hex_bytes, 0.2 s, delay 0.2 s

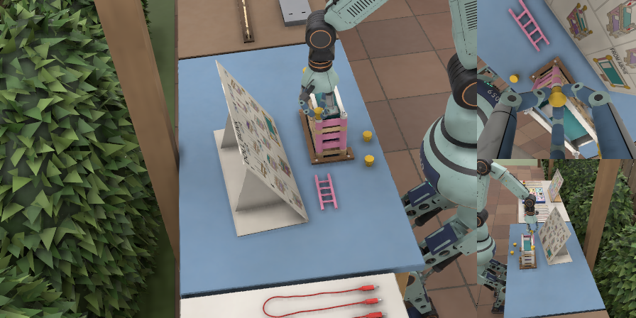R 123 984 1125, -1 100 0, -49 -1 87, 20, tips 0 -17 146, 18 6 147, -13 11 146. Base. Camera 1164, -7 71 70, 100 10 0

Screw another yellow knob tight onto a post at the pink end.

7FF7FD8017FE80094EF7E8008008007F580C8007F97EF7FE800800800
